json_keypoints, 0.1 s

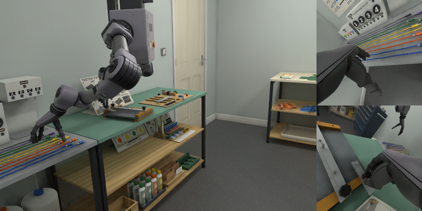R 305 -358 79, -1 1 -100, -17 98 2, 16, tips 15 31 124, 22 64 125, 5 60 125, -12 43 56, -28 40 50. L 320 390 133, 0 0 -100, -100 0 0, 96, tips 15 12 123, 26 -105 124, 5 -106 125, -16 -106 122, -40 -102 103. Base. Camera -267 1375 541, 11 -96 -26, -99 -10 -4
{"right": {"points": [305.4, -359.9, 198.7, 307.8, -376.0, 78.4, 301.6, -340.4, 79.0], "thumb": [15.3, 30.6, 124.0], "index": [21.9, 63.6, 125.0], "middle": [5.0, 59.9, 124.6], "ring": [-11.8, 42.6, 55.7], "little": [-27.8, 40.5, 50.5]}, "left": {"points": [320.4, 389.6, 253.1, 262.4, 389.5, 133.1, 378.4, 389.6, 133.1], "thumb": [15.0, 12.0, 123.1], "index": [25.9, -105.4, 124.4], "middle": [5.0, -106.2, 125.3], "ring": [-16.1, -106.3, 121.7], "little": [-39.7, -102.0, 103.2]}, "base": [0.0, 0.0, 0.000]}

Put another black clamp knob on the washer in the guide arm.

{"right": {"points": [302.7, -359.3, 198.7, 304.1, -369.0, 78.6, 301.0, -347.8, 78.7], "thumb": [16.8, 48.2, 118.7], "index": [21.0, 52.8, 121.9], "middle": [5.0, 53.5, 121.9], "ring": [-11.6, 42.6, 55.6], "little": [-27.6, 40.5, 50.4]}, "left": {"points": [320.5, 389.8, 253.4, 262.4, 389.7, 133.4, 378.4, 389.7, 133.4]}, "base": [0.0, -0.1, 0.000]}
